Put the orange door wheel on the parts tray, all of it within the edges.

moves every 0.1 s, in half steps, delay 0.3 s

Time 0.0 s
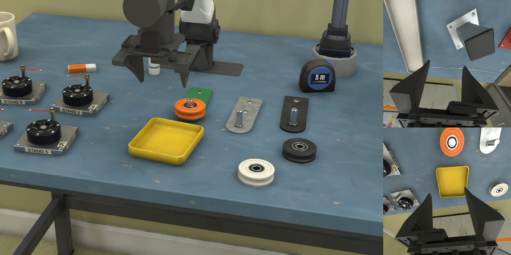C529 R489620507501600501597499477075 L633621475499600502598501478075

hold
R507502512
R519506530
R536512564498500501500
R554514596
R561520601
R556534583489500504500
R540548551
R522554519
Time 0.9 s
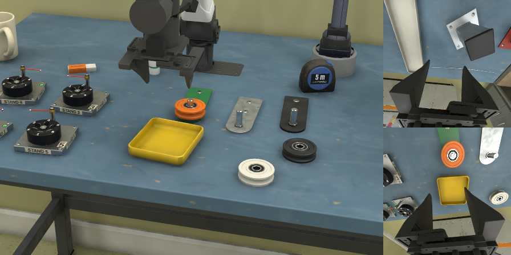C529 R493624516502600505598499478075 L633621475499600502598501478075

R509546495
R502528483
R499514482
hold
hold
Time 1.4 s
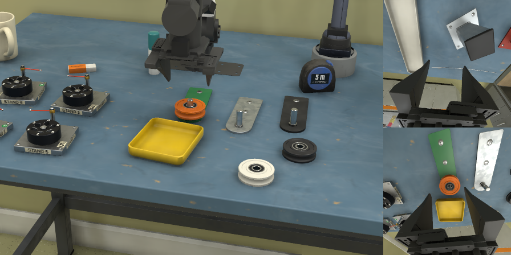C529 R501631530502600505598499479075 L633621475499600502598501478075

R501502497
hold
R504512503
R506530503
R508550507
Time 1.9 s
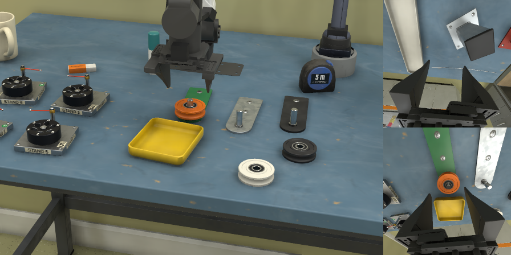C529 R501632527501600501598499478075 L633621475499600502598501478075

R509566504500502500500
R506566499
R503560494
R501548490
R501534490
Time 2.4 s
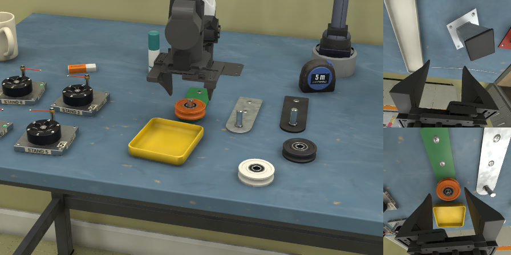C529 R502638529502600502598499479075 L633621475499600502598501478075

R501522490
hold
hold
R503512501502500499476
hold
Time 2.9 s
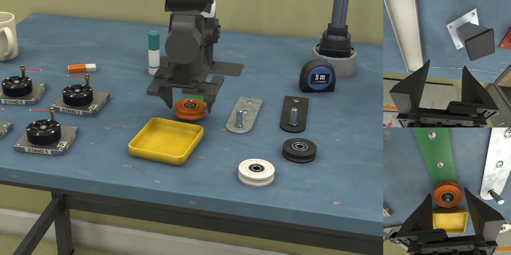C529 R502644528502600501598499478075 L633621475499600502598501478075

R505512504
R505512504
hold
hold
hold
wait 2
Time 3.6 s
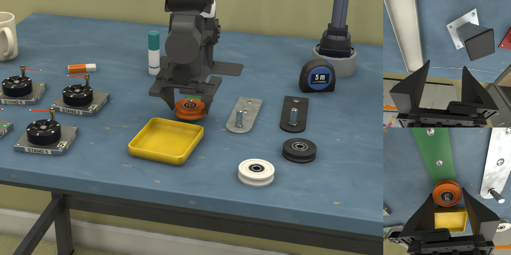C529 R502644527501600500598499479059 L633621475499600502598501478075

hold
R504496507504500500490
R504478507
R506456506
R505432504
R506414503
R504400500
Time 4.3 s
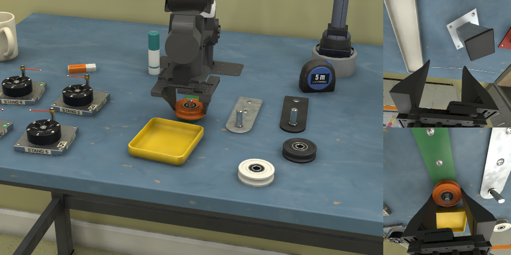C529 R502644528502600500598499478059 L633621475499600502598501478075

R494392478
R481396451
R467424417
R456470405
R451518404511500499500
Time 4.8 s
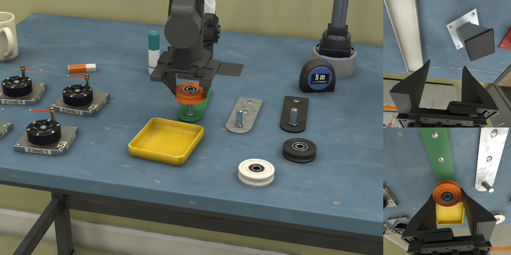C529 R501633526502600502598499478059 L633621475499600502598501478075

R452550410
R461560430
R473558451
R482550469
R490538478
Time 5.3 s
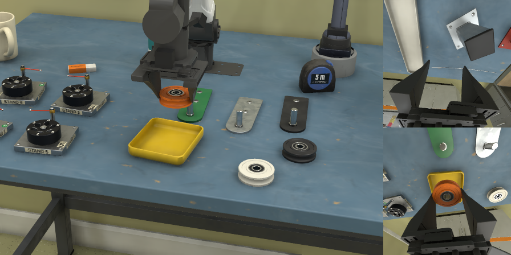C529 R494629506501600500597499477059 L633621475499600502598501478075

R494526481
R494518485
hold
R496512493
hold
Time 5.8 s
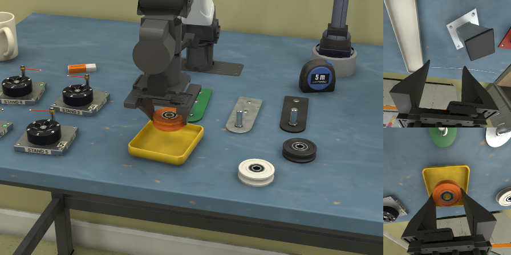C529 R492636502501600502597499477059 L633621475499600502598501478075

hold
R494526494
R491542492
R491558492
R490570494
R492568498
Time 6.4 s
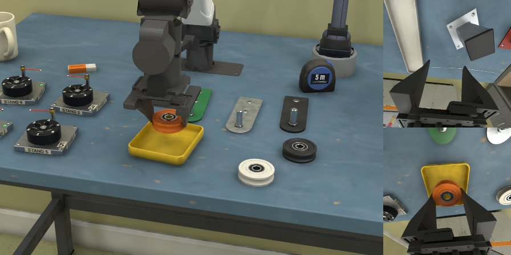C529 R492637501501600500597499477059 L633621475499600502598501478075

R494558497
R494542494
hold
hold
R500500500500500500500
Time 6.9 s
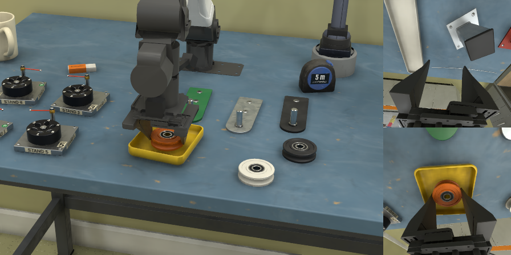C529 R491646500501600502597499477059 L633621475499600502598501478075

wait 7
R500500500
hold
hold
hold
R500500500500500500512
hold
hold
hold
hold
R497496495
R495488491
R491456489
R490420487500500500504
R491396492500498500500
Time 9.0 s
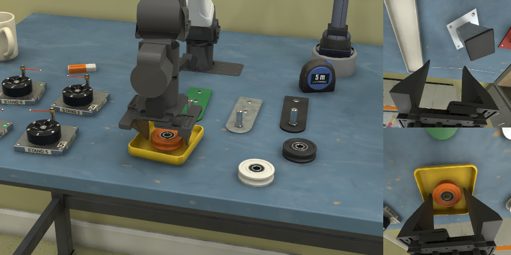C529 R491645500502600502597499478071 L633621475499600502598501478075

R492386502
R495400516
R499418526
R500444528
hold
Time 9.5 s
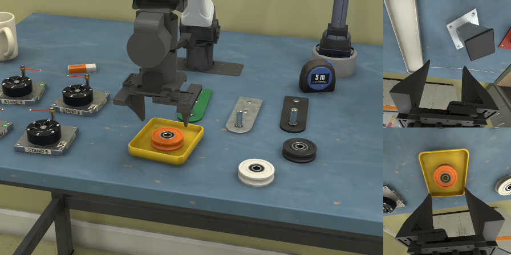C529 R490631495501600497597499478075 L633621475499600502598501478075

hold
hold
hold
hold
hold
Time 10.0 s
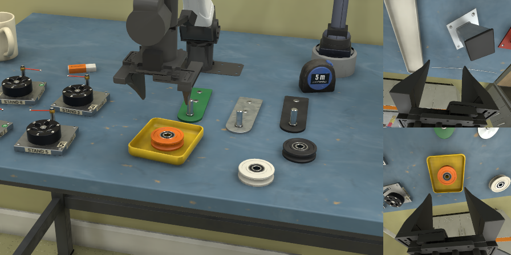C529 R490624498501600501598499478075 L633621475499600502598501478075

hold
hold
hold
hold
hold
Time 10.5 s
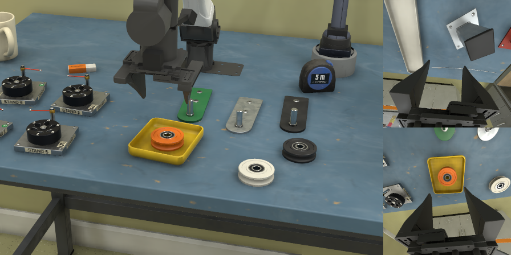C529 R490624499502600502598499478075 L633621475499600502598501478075

hold
hold
hold
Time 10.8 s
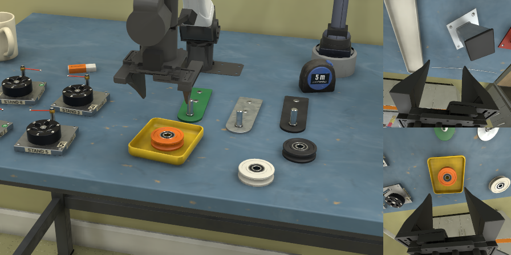C529 R490624499502600502598499478075 L633621475499600502598501478075

hold
hold
hold
hold
hold
hold
hold
hold
hold
hold
hold
hold
hold
hold
hold
hold
hold
hold
hold
hold
hold
hold
hold
hold
hold
hold
hold
hold
hold
hold
hold
R496492500
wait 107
done
